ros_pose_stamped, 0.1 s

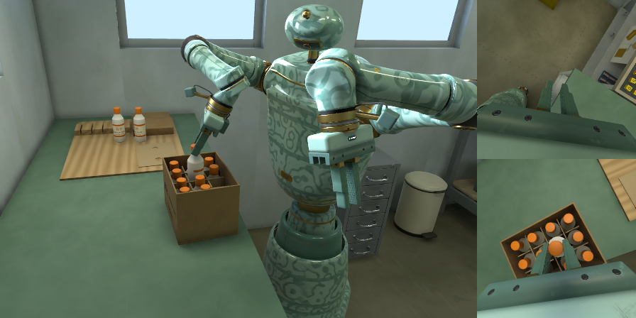R 505 2 209, 40 -21 -89, -48 -88 -1, 25. L 457 487 294, -1 35 -94, 100 0 -1, 16. Base. Camera 919 825 617, -51 -75 -43, -84 55 4
right_pose: {position: {x: 0.5049, y: 0.0016, z: 0.2095}, orientation: {x: 0.942, y: -0.241, z: 0.227, w: 0.055}}
right_gripper: {position: 0.0247}
left_pose: {position: {x: 0.4570, y: 0.4868, z: 0.2941}, orientation: {x: -0.697, y: -0.695, z: -0.121, w: 0.129}}
left_gripper: {position: 0.0161}
base: {forward: 0.0000, left: 0.0000, turn_left: 0.000}

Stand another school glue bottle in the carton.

right_pose: {position: {x: 0.5055, y: 0.0008, z: 0.1739}, orientation: {x: 0.942, y: -0.240, z: 0.226, w: 0.055}}
right_gripper: {position: 0.0000}
left_pose: {position: {x: 0.4570, y: 0.4869, z: 0.2941}, orientation: {x: -0.697, y: -0.695, z: -0.121, w: 0.130}}
